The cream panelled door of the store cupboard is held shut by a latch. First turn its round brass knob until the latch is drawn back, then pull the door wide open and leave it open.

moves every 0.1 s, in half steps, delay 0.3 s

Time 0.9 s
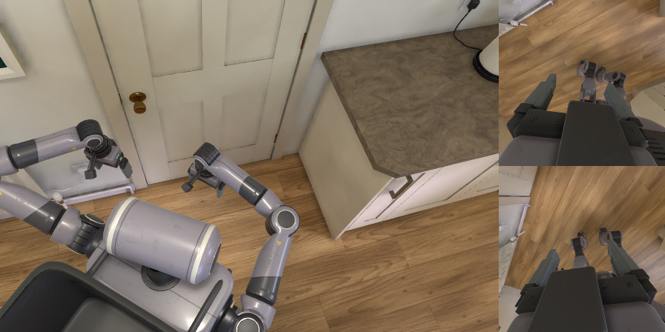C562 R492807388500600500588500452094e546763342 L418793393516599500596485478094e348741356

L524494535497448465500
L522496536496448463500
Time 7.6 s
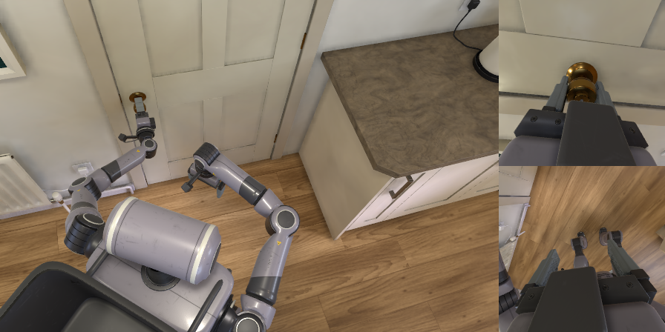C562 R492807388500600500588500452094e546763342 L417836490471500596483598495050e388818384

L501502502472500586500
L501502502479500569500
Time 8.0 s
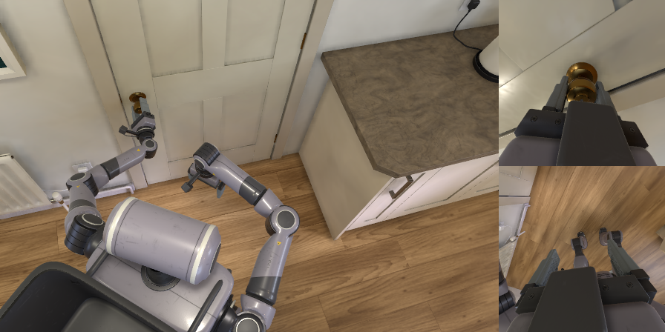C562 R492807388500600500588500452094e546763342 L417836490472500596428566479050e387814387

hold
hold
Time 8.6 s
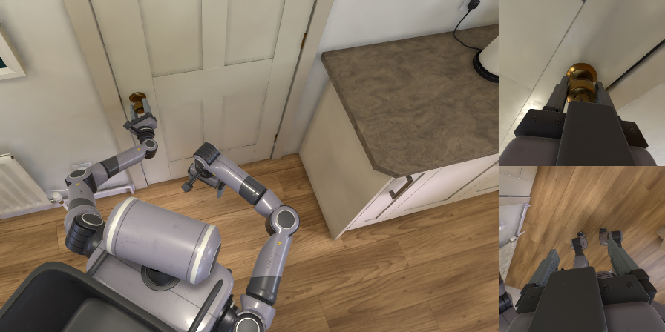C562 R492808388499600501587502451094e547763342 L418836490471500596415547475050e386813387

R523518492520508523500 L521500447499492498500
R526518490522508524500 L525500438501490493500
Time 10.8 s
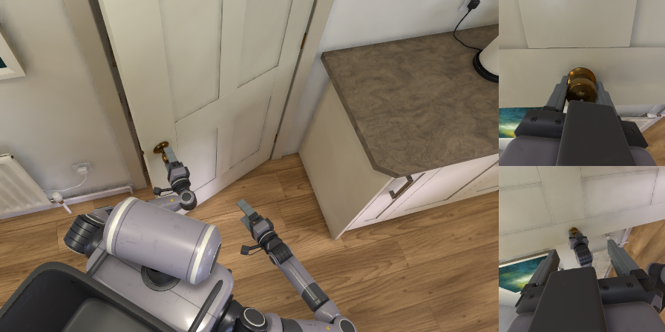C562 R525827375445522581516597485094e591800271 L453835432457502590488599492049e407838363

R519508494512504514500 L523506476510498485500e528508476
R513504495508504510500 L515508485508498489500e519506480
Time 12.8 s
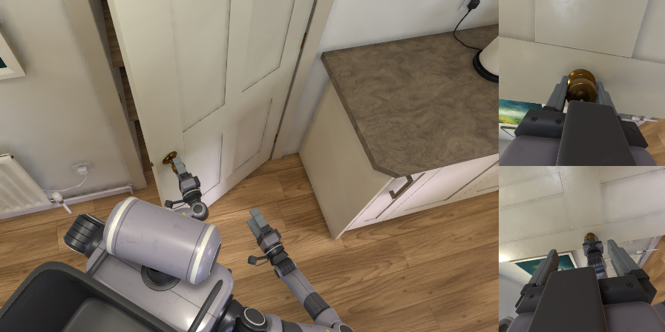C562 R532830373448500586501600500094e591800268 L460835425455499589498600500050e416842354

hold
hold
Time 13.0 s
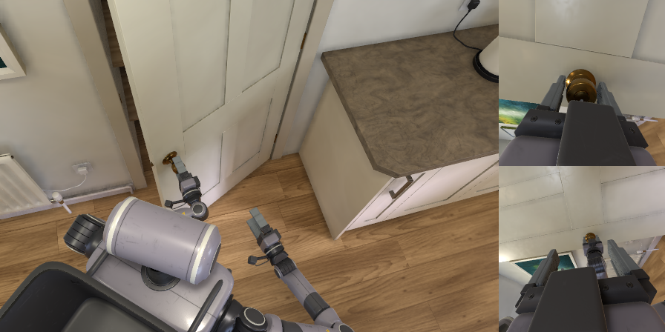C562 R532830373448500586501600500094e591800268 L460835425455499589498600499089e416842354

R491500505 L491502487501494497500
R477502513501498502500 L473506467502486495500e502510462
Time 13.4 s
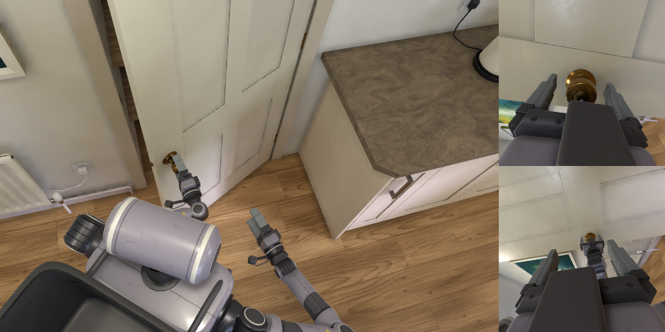C562 R531830373448500586500600500094e591800268 L460835424454500589499600500094e416842353

R439506534499494498500 L426506431501472502500e482510439
R432506538500492500500 L416506435501472502500e460506460
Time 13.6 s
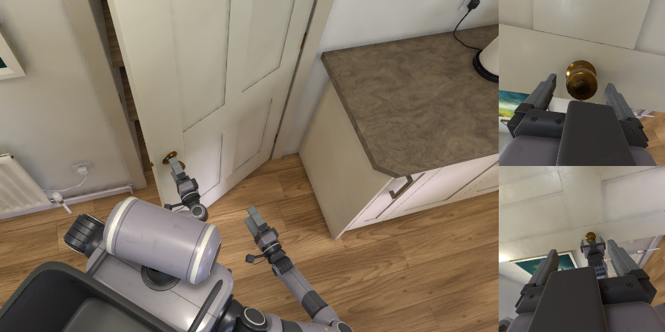C562 R527830376447500585500600500094e590803271 L455836418447500585500600500094e417844346

R429508541500492500500 L407508444500476500500e445502466
R427508542500492500500 L401510454500480500500e438498459
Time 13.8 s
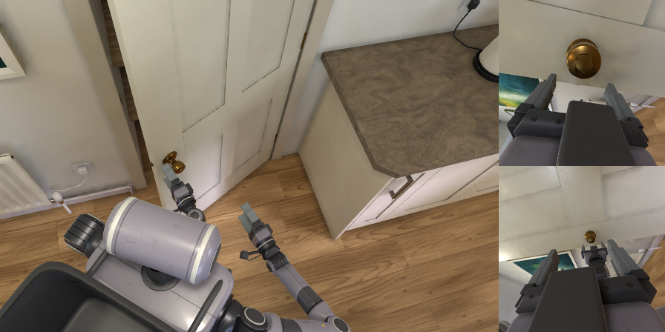C562 R520831379445500584500600500094e587808276 L447837411439500579500600500094e415845338

R427506542500494500500 L399510467503486501500e437494444
R428506540500494500500 L398512476503492501500e441488430
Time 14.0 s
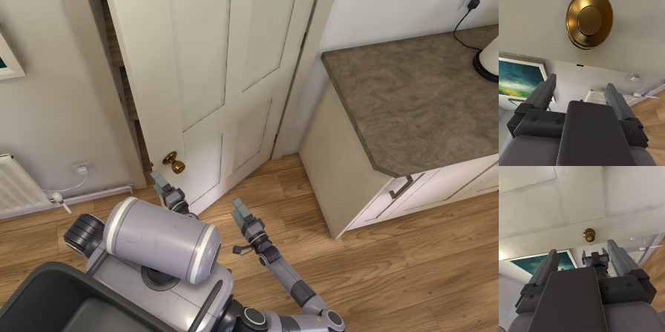C562 R513832384442500582500600500094e583813282 L437838405432500573500600499094e409845335

R428508540499492498500 L398512485500496500500e447482420
R429508541499492498500 L398512490e442474432
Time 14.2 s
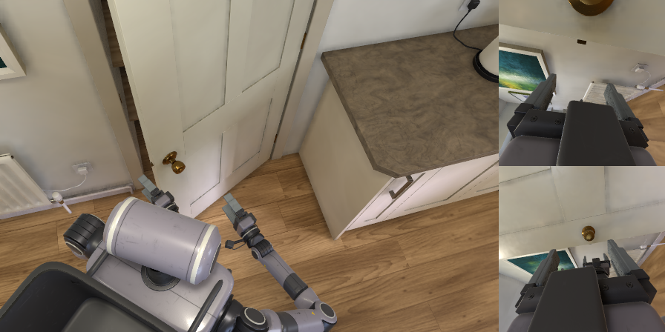C562 R505832389440500580500600500094e579817288 L426839401428500570500600500094e402845329

R427508542500492500500 L399512494500502500500e426468454
R426508541500492500500 L399510499500504500500
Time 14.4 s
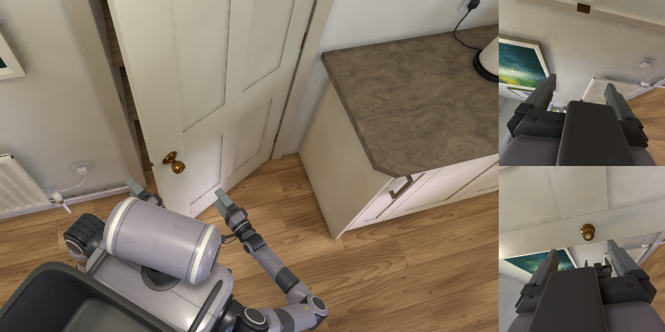C562 R497833393438500578500600500094e574820294 L415840399427500569500600500094e396843320

R433508537500494500500 L402508501500506500500
R442506532500496500500 L411506501500506500500
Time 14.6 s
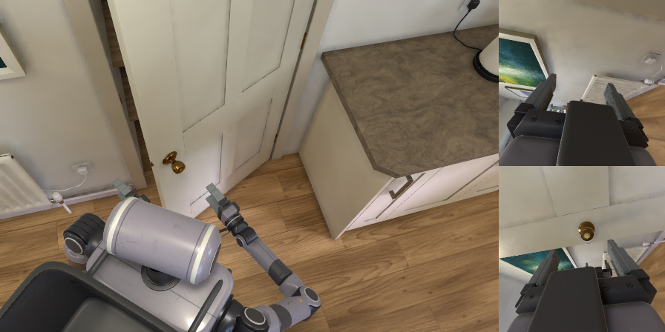C562 R489834398436500577500600500094e569821301 L404841399428500569500600500094e388839315

R454504525500496500500 L429504500500504500500
R467504518499496498500 L448504501500504500500
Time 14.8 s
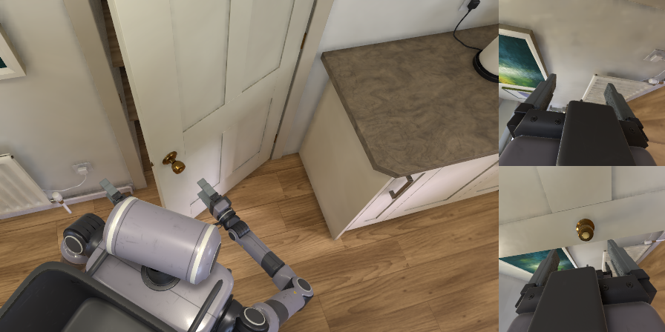C562 R481835402434500575500600500094e564822307 L393842399429500570500600500094e379835312

R483504511 L469502501
R493502504
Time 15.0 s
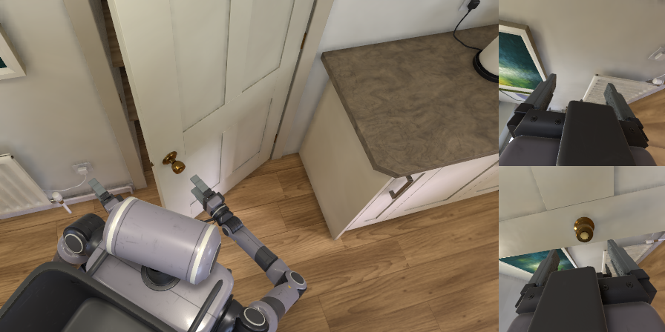C562 R476835405432499574500600501094e560822312 L385843399430500572500600500094e372830311

L497500499
R500500500
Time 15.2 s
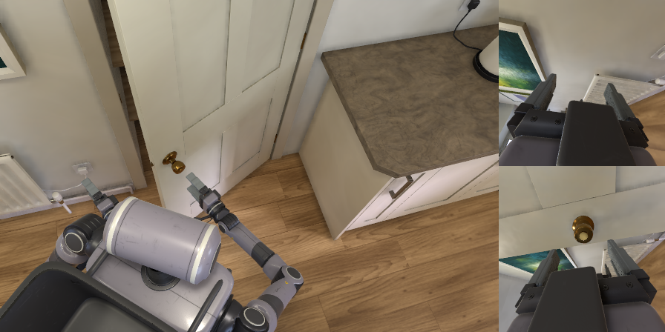C562 R474836407432500573500600500094e558821314 L381843399431500573500600500094e369828310

hold
hold
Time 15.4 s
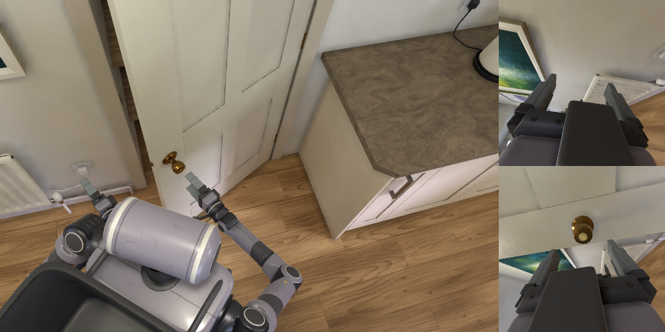C562 R474836407432500573501600500094e558821314 L381843399431500573500600500094e369827310

hold
R485502518500500500481
R468504538
R456506552
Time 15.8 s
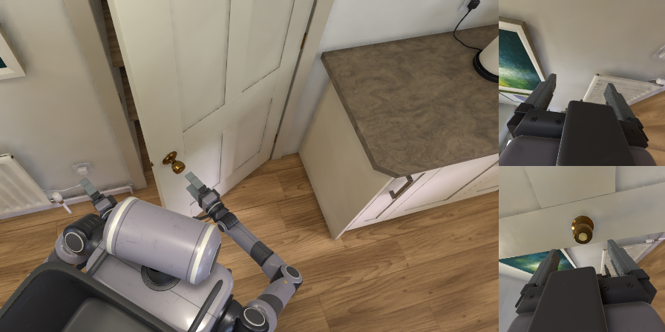C562 R474836407432500573501600500094e558821314 L381843399431500572500600500094e369827310

R452504554
R456502549498500501500
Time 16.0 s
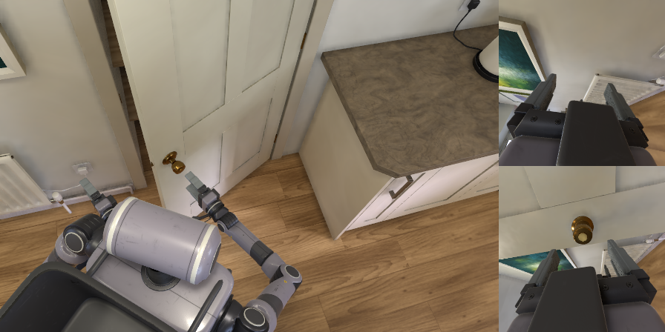C562 R472836409432500573500600500094e554820318 L381843399431500572500600500094e369827310

R465504540
R476502527
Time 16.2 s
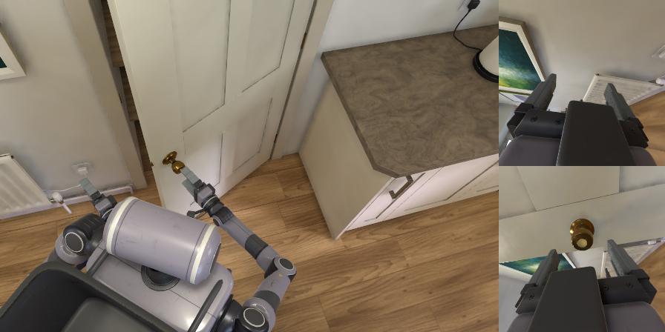C562 R467837415432500573500600500077e548817324 L381843399431500572500600500094e369827310

R482500517
R491500509
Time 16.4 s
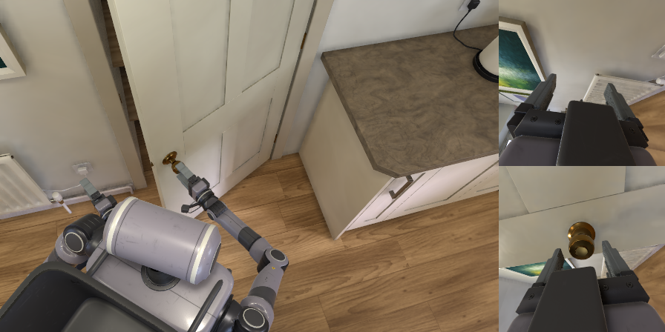C562 R462837420432500573500600500075e543814329 L381843399431500572500600500094e369827310

hold
hold
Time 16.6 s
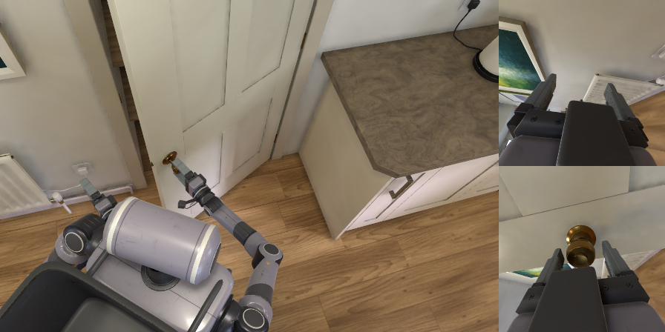C562 R460837423432500573500600500075e540813331 L381843399431500572500600500094e369827310

hold
R500502500500500500460
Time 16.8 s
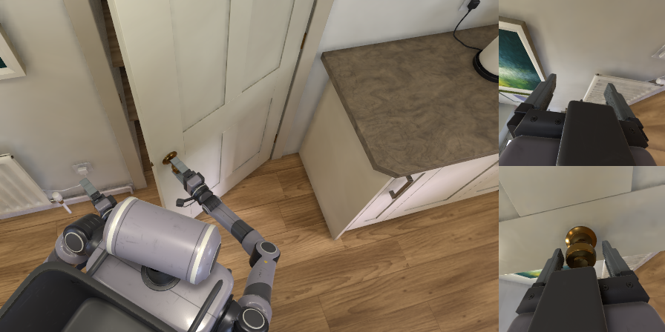C562 R459837424432500573500600500075e540813331 L381843399431500572500600500094e369827310

R500502500500500500460
R500500500500500500460
hold
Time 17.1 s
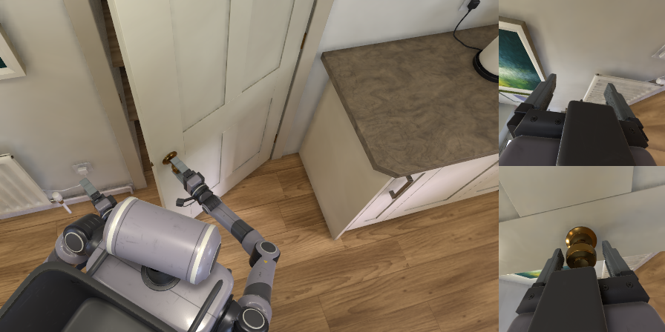C562 R459837424432500573500600500075e540813331 L381843399431500572500600500094e369827310

R500502500500500500460
R500504500500500500490
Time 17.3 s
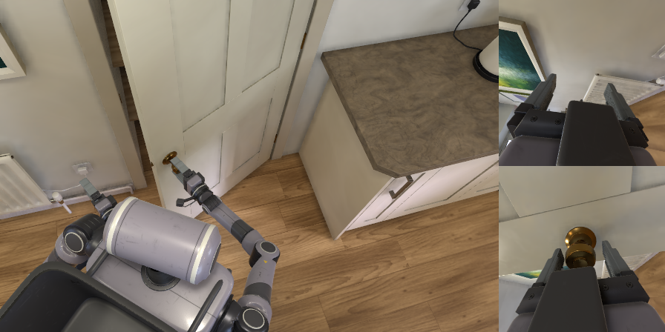C562 R459837424432500573500600500067e540813331 L381843399431500572500600500094e369827310

R504504495500500500490
R514504488500500500490
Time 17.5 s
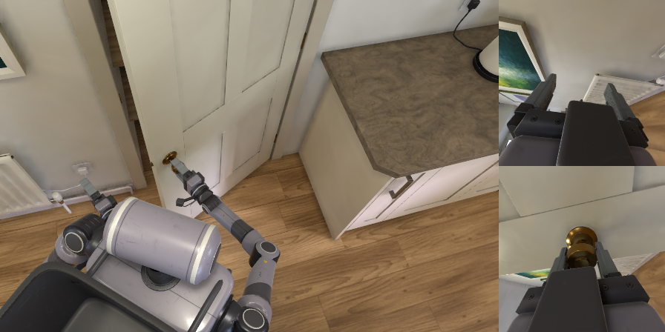C562 R459837424432500573500600500051e540813331 L381843399431500572500600500094e369827310

R525504479
R535504469
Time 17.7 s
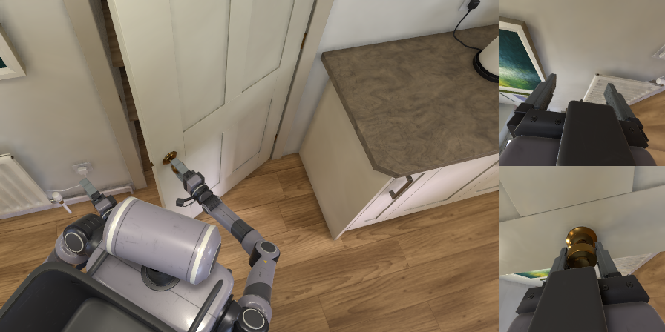C562 R459837424432500573500600500051e540813331 L381843399431500572500600500094e369827310

R548504459
R562504452
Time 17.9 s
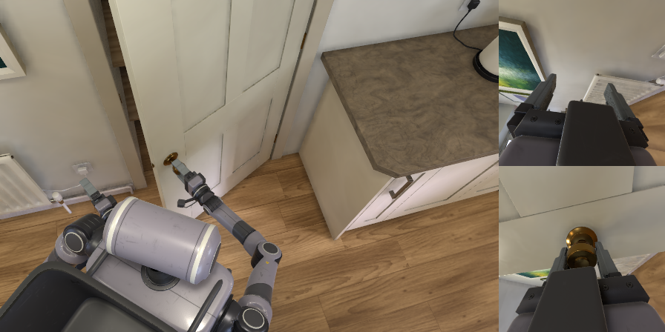C562 R462837421432500573500600500051e543814329 L381843399431500572500600500094e369827310

R575504445
R583504443
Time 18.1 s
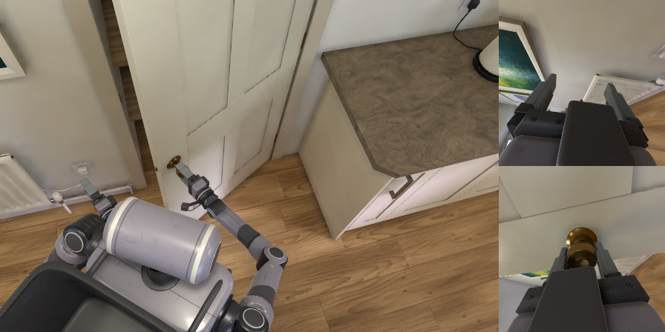C562 R467837417432500573500600500051e549816325 L381843399431500572500600500094e369827310

R585504444
R587504447
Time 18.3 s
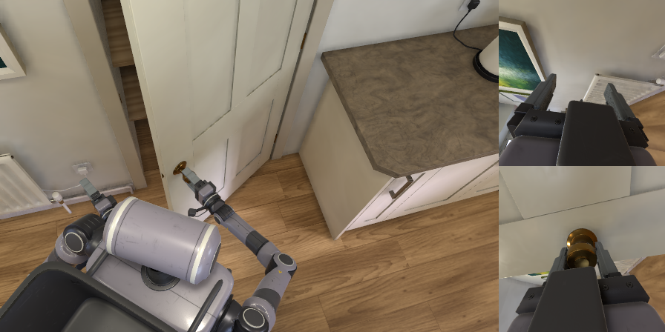C562 R474837411432500573500600500051e558816319 L381843399431500572500600500094e369827310

R589504451
R592504451
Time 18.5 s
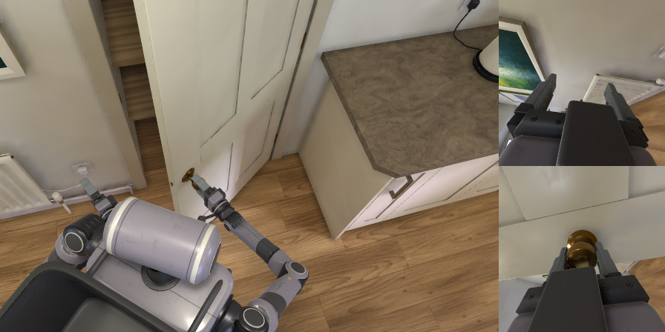C562 R484837405432500573500600500051e566815313 L381843399431500572500600500094e369827310

R594506455500502500500
R594506459
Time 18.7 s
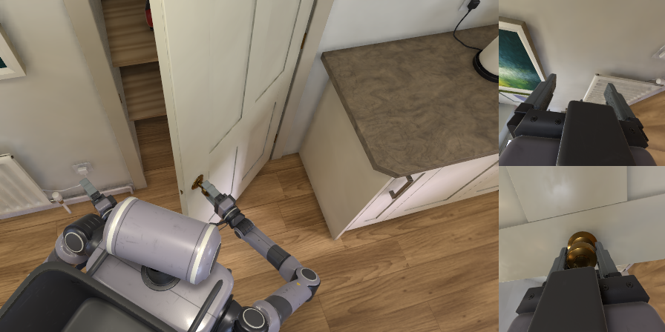C562 R493837399432500573500600500051e574811308 L381843399431500572500600500094e369827310

R596506463500502500500
R600506465500504500500
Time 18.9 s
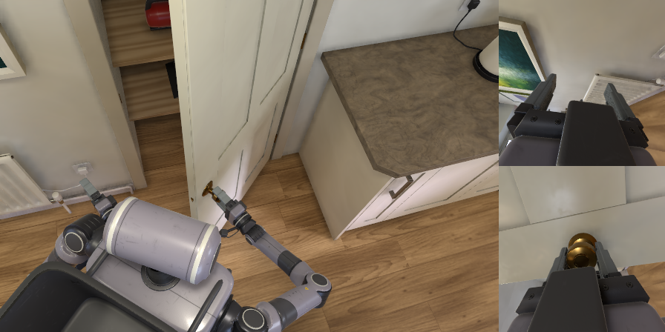C562 R504836394432500573500600500050e581806302 L381843399431500572500600500094e369827310

R602506469500506500500
R604506472499506498500
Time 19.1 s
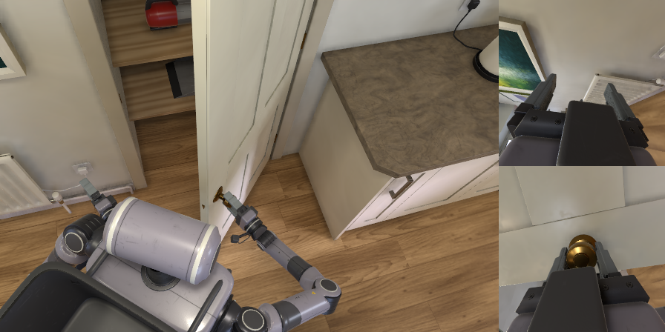C562 R514836390432500573500600500050e586800298 L381843399431500572500600500094e369827310

R604508477499506498500
R606508480499506498500
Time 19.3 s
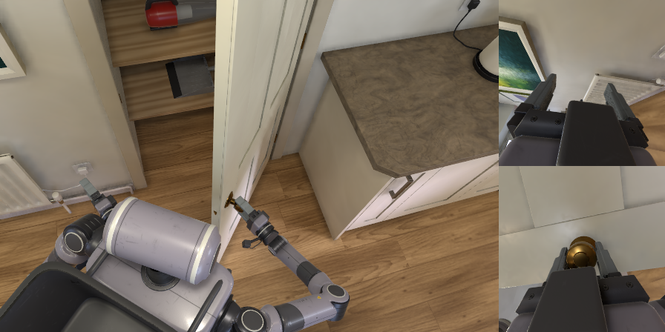C562 R525836386433499574499600500050e589796292 L381843399431500572500600500094e369827310

R608508484499508498500
R610508487499508498500
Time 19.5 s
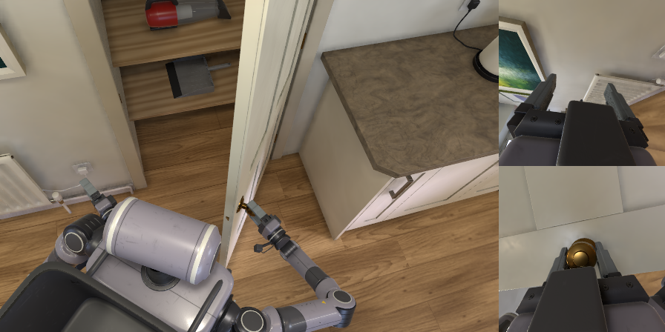C562 R535836383434500575499600500050e592793288 L381843399431500572500600500094e369827310

R611508494499510498500
R610508496499510498500
